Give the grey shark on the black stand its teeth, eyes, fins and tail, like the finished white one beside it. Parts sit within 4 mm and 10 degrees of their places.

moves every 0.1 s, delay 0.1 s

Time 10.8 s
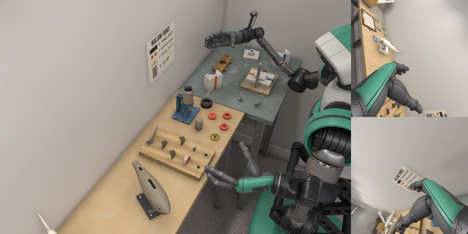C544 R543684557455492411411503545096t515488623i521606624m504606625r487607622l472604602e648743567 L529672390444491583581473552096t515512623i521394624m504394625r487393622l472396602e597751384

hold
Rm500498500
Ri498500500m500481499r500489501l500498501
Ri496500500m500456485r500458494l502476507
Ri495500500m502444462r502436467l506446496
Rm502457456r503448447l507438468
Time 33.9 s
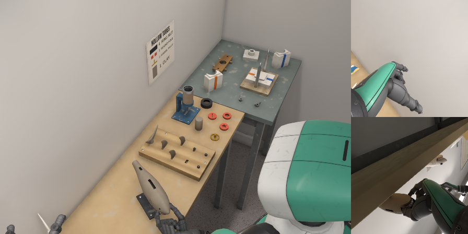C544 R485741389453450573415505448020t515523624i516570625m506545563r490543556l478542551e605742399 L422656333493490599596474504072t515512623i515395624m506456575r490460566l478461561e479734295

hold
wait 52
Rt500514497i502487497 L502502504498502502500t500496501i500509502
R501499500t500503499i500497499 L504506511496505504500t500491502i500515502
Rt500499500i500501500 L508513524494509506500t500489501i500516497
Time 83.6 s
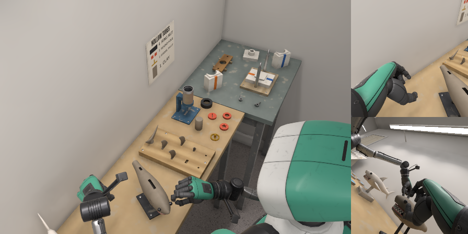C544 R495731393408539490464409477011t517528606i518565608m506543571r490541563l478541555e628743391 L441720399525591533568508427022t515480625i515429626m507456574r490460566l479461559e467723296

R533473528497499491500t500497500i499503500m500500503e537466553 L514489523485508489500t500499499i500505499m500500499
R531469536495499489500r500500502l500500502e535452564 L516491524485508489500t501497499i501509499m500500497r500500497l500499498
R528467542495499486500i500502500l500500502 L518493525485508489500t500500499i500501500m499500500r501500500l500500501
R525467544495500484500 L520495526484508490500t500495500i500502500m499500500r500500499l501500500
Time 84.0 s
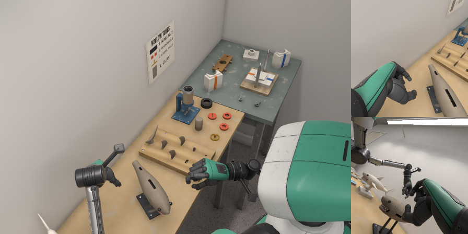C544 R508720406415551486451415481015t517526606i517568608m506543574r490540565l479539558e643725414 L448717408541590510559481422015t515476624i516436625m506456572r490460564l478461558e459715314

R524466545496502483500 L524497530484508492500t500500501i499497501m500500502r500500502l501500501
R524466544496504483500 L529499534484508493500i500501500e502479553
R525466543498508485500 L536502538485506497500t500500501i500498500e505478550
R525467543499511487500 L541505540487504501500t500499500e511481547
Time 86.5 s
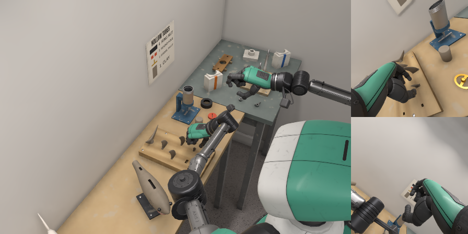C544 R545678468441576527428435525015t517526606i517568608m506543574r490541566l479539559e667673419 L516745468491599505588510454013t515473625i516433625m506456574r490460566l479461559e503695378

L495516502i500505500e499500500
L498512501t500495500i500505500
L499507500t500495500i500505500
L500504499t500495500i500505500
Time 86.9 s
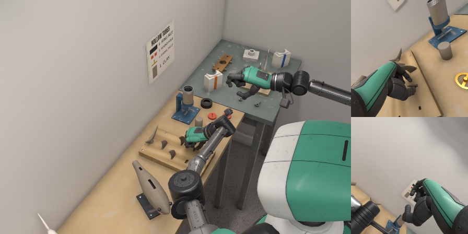C544 R545678468441576527428435525015t517526606i517568608m506543574r490541566l479539559e667673419 L514750469491599506588511454005t515467625i516438626m506456574r490460566l479461559e503695378

Lt500495500i501505500
Lt500495500i501505500
Lt500495500i501505500
Lt500499500
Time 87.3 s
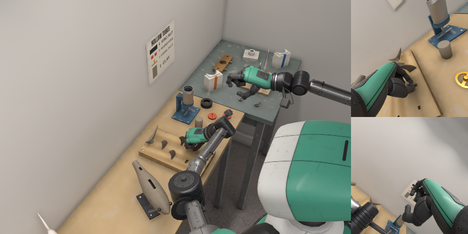C544 R545678468441576527428435525015t517525606i517568608m506543574r490541566l479539559e667673419 L514751469491599506588511453000t515461625i516444626m506456574r490460566l479461559e503695377

Lt500495498i500505498m500500499r500500499
L500500500t501492497i501507497m500500497r500500497l500500497
hold
Lt500490497i501508497m500500497r500500497
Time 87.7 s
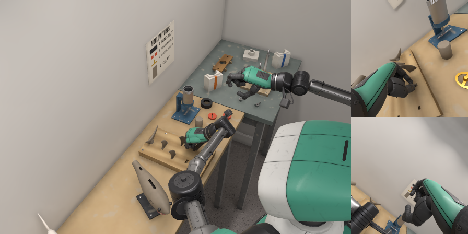C544 R545678468441576527428435525015t517525606i517568608m506543574r490541566l479539559e667673419 L514751469491599506588511454000t515461625i516445625m506456572r490460564l479461557e503695377

Lm500500497r500500497l501500498
L500495500m500500497l501499498
L500488500m500500497r500500497l501499498
L498482499500503500500
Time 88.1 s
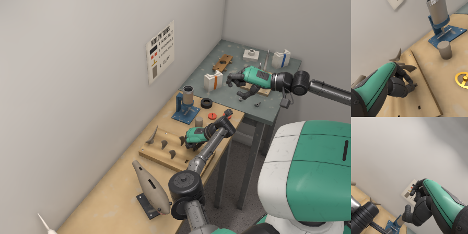C544 R545678468441576527428435525015t517525606i517568608m506543574r490541566l479539559e667673419 L515749469491599506588511453000t515460625i516445625m507456569r490460561l479460555e503695377

L493480495500507500500m500500497r500499497l500500498
L486479490500513499500
L479478484500517499500
L476479480500520498500t502491498m500499498r500499499l500499499
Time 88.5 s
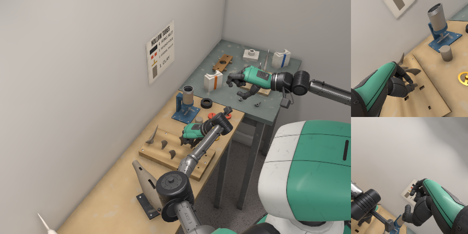C544 R545678468441576527428435525015t517525606i517568608m506543574r490541566l479539559e667673419 L510741465492599507580510441000t515460625i516445625m507456566r490459558l479460553e489693373

L476481480500520498500e450493471
L479484482500520498500e457492471
L481487484500521499500e463494471
L483490485500521498500e468496471
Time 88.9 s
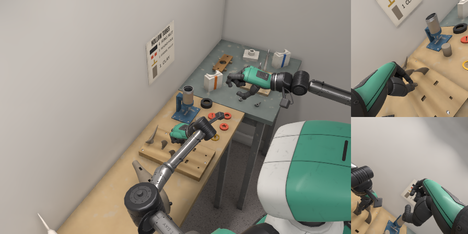C544 R545678468441576527428435525015t517526606i517568608m506543574r490541566l479539559e667673419 L502735458496600508560509421000t515460625i516445625m507455565r490458558l479459552e471691362

L484490487500520498500
L485490488500520498500
L485492488500521498500
L486493489500521498500
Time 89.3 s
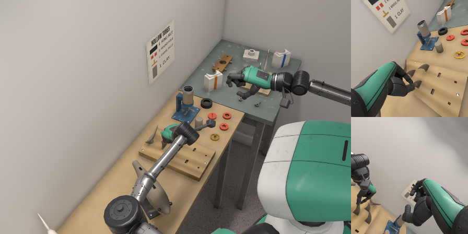C544 R545678468441576527428435525015t517526606i517568608m506543574r490541566l479539559e667673419 L496732452501600508536507407000t515460625i516445625m507455565r490458558l479459552e461689351

L487493489500520498500
L487493490500520498500
L488494490500521498500e489495482
L488494491500521498500e491495484
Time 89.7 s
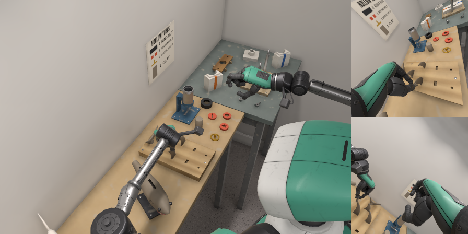C544 R545678468441576527428435525015t517525606i517568608m506543574r490541566l479539559e667673419 L491730448505600506508506401000t515460625i516445625m507455565r490458558l479459552e456688343

L488493491500521498500e493496487
L487494491500520498500
L487494491500521498500
L487494491500521498500
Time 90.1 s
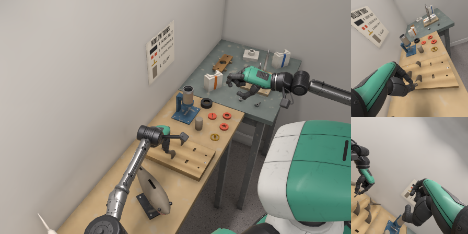C544 R545678468441576527428435525015t517526606i517568608m506543574r490541566l479539559e667673419 L486727445509600504480505402000t515460625i516445625m507455565r490458558l479459552e454688338

L486494490500521498500
L485494489500521498500
L484493490500521498500
L484493489500521498500
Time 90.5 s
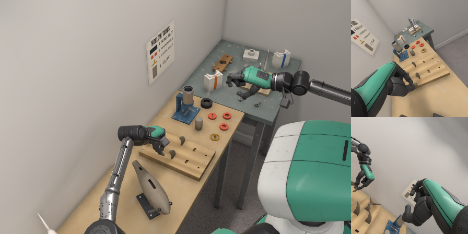C544 R545678468441576527428435525015t517526606i517568608m506543574r490541566l479539559e667673419 L480725441512599500454506411000t515460625i516445625m507455565r490458558l479459552e454689337

L482493488500521499500
L479493487500521499500
L477492486500521498500
L475492485500520498500
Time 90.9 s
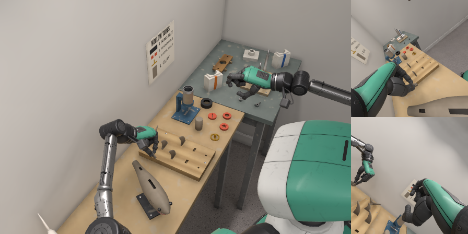C544 R545678468441576527428435525015t517526606i517568608m506543574r490541566l479539559e667673419 L473722436513599496433506426000t515460625i516445625m507455565r490458558l479459552e455689339

L473493485500518499500e504490511
L478496487500516499500e504490511
L486500491499512499500
L494503495499507500500
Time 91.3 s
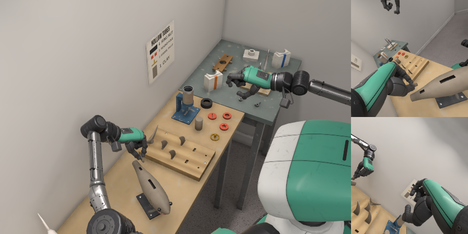C544 R545678468441576527428435525015t517525606i517568608m506543574r490541566l479539559e667673419 L463720430514599492417508445000t515460625i516445625m507455565r490458558l479459552e457685344

L498501498500503500500
hold
hold
hold
L500501500498499501500
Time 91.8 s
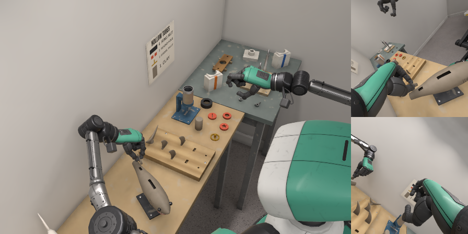C544 R545678468441576527428435525015t517526606i517568608m506543574r490541566l479539559e667673419 L463721430514599492415508447000t515460625i516445625m507455565r490458558l479459552e457685345

L500503499496499502500
L500504498495499502500
L499504498495499502500
L499504498494498503500
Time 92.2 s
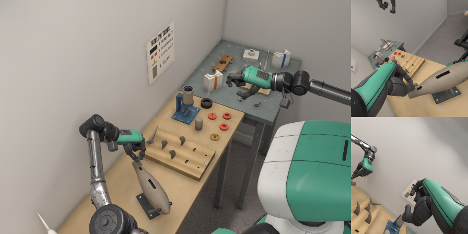C544 R545678468441576527428435525015t517526606i517568608m506543574r490541566l479539559e667673419 L463722429512598487416503446000t515460625i516445625m507455565r490458558l479459552e458685346

L499505498494498503500
L500504498496499502500
L500504499
L501504499
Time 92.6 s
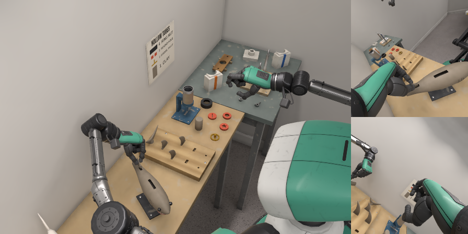C544 R545678468441576527428435525015t517525606i517568608m506543574r490541566l479539559e667673419 L462724428509598481417497444000t515460625i516445625m507455565r490458558l479459552e458684347

L501504499
L500504499t501490496i501507498r499499499
L500505499
L500505499
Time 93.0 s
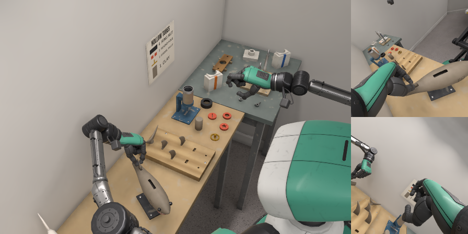C544 R545678468441576527428435525015t517525606i517568608m506543574r490541566l479539559e667673419 L462725428509598481417497444000t515460625i516445626m507455565r490458558l479459552e458685347

L500505499
L500505499
L500506499
L500505499t501492497i501509497
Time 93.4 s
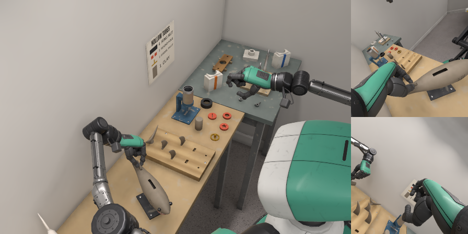C544 R545678468441576527428435525015t517525606i517568608m506543574r490541566l479539559e667673419 L462728428509598481417497444000t515459624i516444626m507455565r490458557l479459552e458687346

L500504499
L500503499
L500502499499500500500
L500500500500500500500
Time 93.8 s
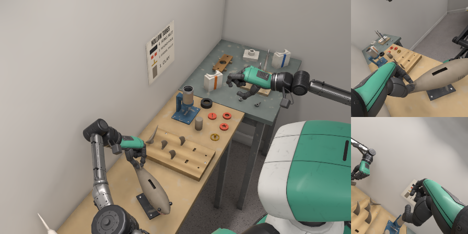C544 R545678468441576527428435525015t517525606i517568608m506543574r490541566l479539559e667673419 L462729427509598481417497444000t515460624i516444626m507455565r490458557l479459552e458687346

hold
L499500500500500500500
hold
hold
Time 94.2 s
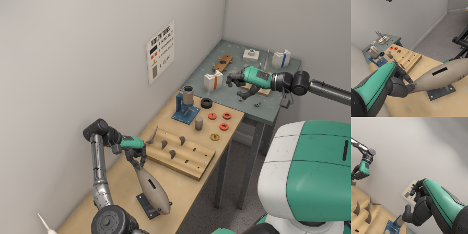C544 R545678468441576527428435525015t517526606i517568608m506543574r490541566l479539559e667673419 L462729427509598481417497444000t515460624i516444626m507455565r490458557l479459552e458687346

hold
Ri500501501
Rt501496507i499507509
Rt501484516i497520516
Rt499471517i498531514
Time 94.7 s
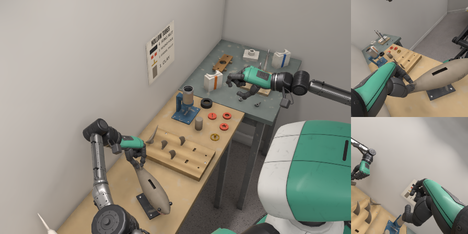C544 R545678468441576527428435525020t518523610i516573614m506543574r490541566l479539559e667673419 L462729427509598481417497444000t515460624i516444626m507455565r490458557l479459552e458687346

Rt498468510i499526507
Rt498477502i501514501
Rt499489499i501506499
Rt499496499
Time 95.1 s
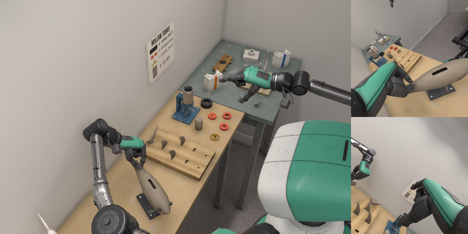C544 R545678468441576527428435525069t516490624i515603625m506543574r490541566l479539559e667673419 L462729427509598481417497444000t515460624i516444626m507455565r490458557l479459552e458687346

hold
R498501500t499505501i499495501 Lt501495499i501505499
R495504499500500499500t500511501i500489501 L500501499t500499500i500501500
R490510497500500497500i500489501 Lt500501500i500499500
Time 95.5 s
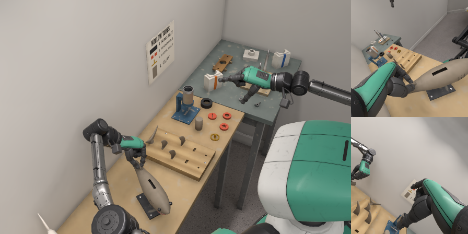C544 R544679468441576527428436525063t515493624i515599625m506543574r490541566l479539559e667673419 L462729427509598481417497444000t515460625i516444626m507455565r490458557l479459552e458687346

R483516496501500495500t500512500i500488500 Lt500501500i500498500
R477521495501500493500t500512500i500488500 Lt500502499i500498499
R473524494502500491500t500513500i500488500 Lt500503500i499497500
R471527493502500489500t500513500i500488500 Lt500508500i499493500m500500502r500500502l500500502
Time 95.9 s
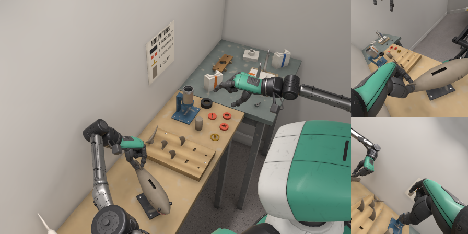C544 R536687466448581528422442524041t515508624i515584625m506543574r490541566l479539559e660679426 L462729427509598481417497444000t515462624i516441626m507455565r490458557l479459552e458687346

R471528493503501488500t500512500i500488500 L500500500i499494500r500500504l500501504
R471528493503501488500t500510500i500488500 L500496501i500497500m500502505r500501503l500501503
R471528493503502487500t500509500i500495500 L499488502m500501504r500500502
R471529492504503487500t500507500i500495500 L498480502500498500500r500502504l500500502
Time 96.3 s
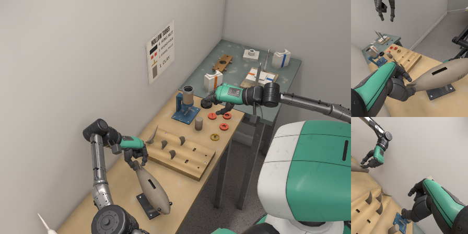C544 R525698464463588531413455523021t515521624i515571625m506543574r490541566l479539559e646687435 L462727428509598481417497444008t515469624i515436626m507457569r490458561l478460555e458686347

R471529492504504487500t500501499i500495499m500500499r500500499 L497478497501493499500m500500502
R471529492505505487500t500499500i500499500m500500501r500499500 L496481490502487499500t500504500i500497500m500500502
R471528493505506488500t499500500i500499500m500500501 L494487485503483498500t500505500i500495500r500500502l501500502
R471529492505507489500t500505499i500496499m500500499r500500499l500500499e454510508 L494493483503481497500t500505500m500500502r500500502
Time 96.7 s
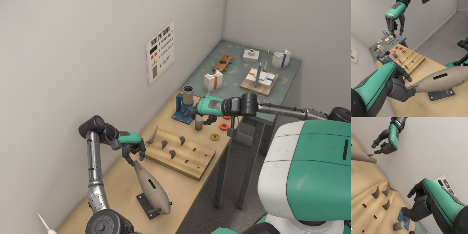C544 R515709461479590537409469526018t515523624i515568625m506543574r490540566l479539559e633692440 L461720426512598484424499435010t515471624i516435626m507457571r490460564l478460557e455685342

R471529493505508490500t500503500i500499500m500501500r500500501l500500501e453508505 L494498483503480497500m499500502
R470529494505509490500t500503500i500497500r500501500l501500500 L495500485503480498500m499500502l500501501
R470529494504509491500t500498501i500502501m500500501r500500501l500500501 L495501487503480498500m500500502
R470530494504508492500t500500501 L495503488503480498500
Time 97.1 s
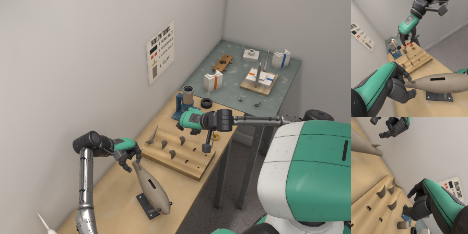C544 R503722459499589545409481536014t515526624i515566625m506544574r490540566l479539559e609697442 L459720419519598494448505415016t515475624i516431626m506457574r490460566l478461559e449688322

R471530495503508493500 L495505488503479498500m500500501e495498462
R474528496503507494500 L495506488503479498500
R479525496502506495500 L495507488503480498500
R485521497502505496500 L495508488503480498500
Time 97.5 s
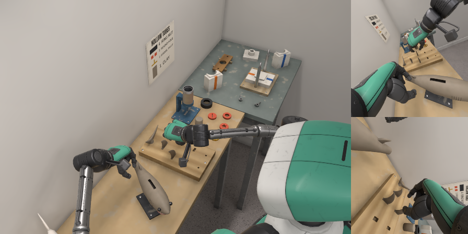C544 R493733457512587548411488544015t515526625i516568626m506543574r490540566l478539560e593701438 L457722415522597505474511404016t515475624i516431626m506457574r490460566l478461559e448687307

R491516499502504497500 L495510487502480498500
R496510500 L494513486502480498500
R499505500 L493515485502481499500
L493515484502483499500
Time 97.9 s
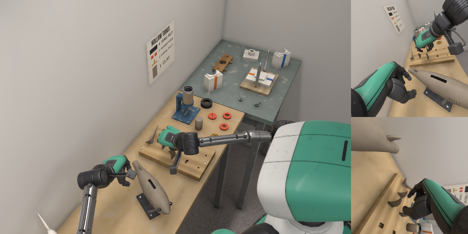C544 R490738457516586549413489547015t515526625i516568626m506543574r490540566l478539560e589702436 L455727410522596515501515401016t515475624i516431626m506457574r490460566l478461559e449686295

L494512485502488499500
L495507488501492500500
hold
hold
